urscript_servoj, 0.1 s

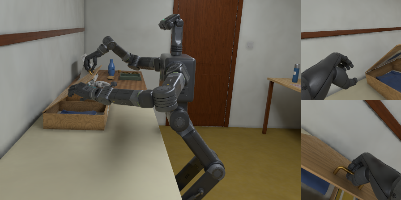R joints 79 54 -52 107 59 -89 43, 527 -270 1136, 10 0 -99, 99 0 10, 2, tips 15 37 124, 22 53 126, 3 54 125, -13 56 121, -28 52 109. L joints 60 73 -70 112 121 3 -17, 525 213 1076, 46 -65 -60, -73 11 -68, 34, tips 15 -22 125, 21 -71 125, 4 -71 125, -13 -72 122, -27 -74 109. Torso joints 325. Base. Camera 274 1748 1447, -8 -97 -24, -100 7 5
servoj([1.3833, 0.9383, -0.9151, 1.8715, 1.0311, -1.5530, 0.7536]) # right
rq_move(249) # right
set_thumb([0.015, 0.037, 0.124]) # right
set_index([0.022, 0.053, 0.126]) # right
set_middle([0.003, 0.054, 0.125]) # right
set_ring([-0.013, 0.056, 0.121]) # right
set_little([-0.028, 0.052, 0.109]) # right
servoj([1.0489, 1.2805, -1.2239, 1.9547, 2.1044, 0.0442, -0.3029]) # left
rq_move(165) # left
set_thumb([0.015, -0.022, 0.125]) # left
set_index([0.021, -0.071, 0.125]) # left
set_middle([0.004, -0.071, 0.125]) # left
set_ring([-0.013, -0.072, 0.122]) # left
set_little([-0.027, -0.074, 0.109]) # left
set_torso([0.325])
set_base([0.000, 0.000, 0.0000])

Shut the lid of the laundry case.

servoj([1.3839, 0.9381, -0.9121, 1.8759, 1.0306, -1.5563, 0.7672]) # right
rq_move(255) # right
set_thumb([0.018, 0.058, 0.115]) # right
set_index([0.020, 0.043, 0.121]) # right
set_middle([0.004, 0.051, 0.123]) # right
set_ring([-0.013, 0.053, 0.119]) # right
set_little([-0.027, 0.049, 0.108]) # right
servoj([1.0437, 1.2813, -1.2187, 1.9553, 2.1024, 0.0437, -0.3017]) # left
rq_move(164) # left
set_thumb([0.015, -0.022, 0.124]) # left
set_index([0.021, -0.070, 0.125]) # left
set_middle([0.004, -0.072, 0.125]) # left
set_base([0.000, 0.000, 0.0001])
